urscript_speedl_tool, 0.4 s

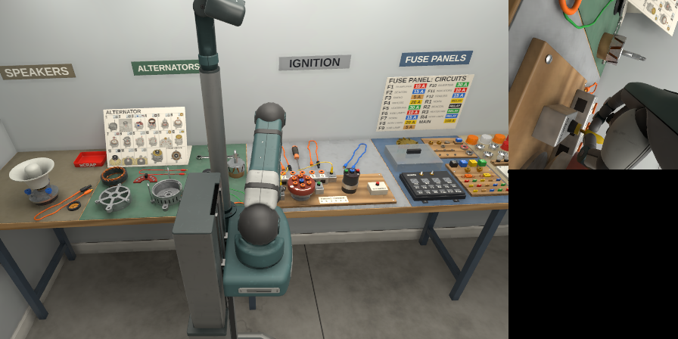R 102 963 1223, 66 47 59, -66 -1 75, 0, tips 19 36 107, 19 55 108, 7 46 62. Base. Camera 1895, -1 58 81, 100 2 0

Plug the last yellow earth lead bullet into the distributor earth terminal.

speedl(in_tool([0.014, -0.003, 0.000, 0.00, 0.00, 0.00]), a=5)
rq_move(255)
set_thumb([-0.001, 0.002, -0.002])
set_index([0.000, 0.000, 0.000])
set_middle([0.000, 0.000, 0.000])
set_base([0.000, 0.000, 0.000])
